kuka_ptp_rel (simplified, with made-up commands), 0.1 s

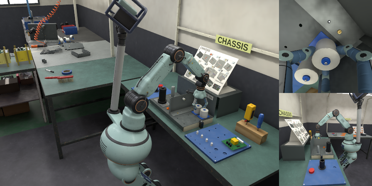R joints -4 31 94 -1 46 -8, 511 41 80, 1 0 -100, 97 23 1, 47, tips 0 -31 145, 28 17 145, -27 16 145. Torso joints 250. Base. Camera -564 -1111 961, 40 80 -45, 90 -45 0

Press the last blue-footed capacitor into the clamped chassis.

PTP_REL {A1 0.00, A2 -0.04, A3 -0.03, A4 0.00, A5 0.07, A6 0.00}
GRIP(34.2)
SET_thumb({thumb_x 0.0, thumb_y -16.6, thumb_z 7.5})
SET_index({index_x 20.0, index_y 11.5, index_z 12.6})
SET_middle({middle_x -19.0, middle_y 11.5, middle_z 13.1})
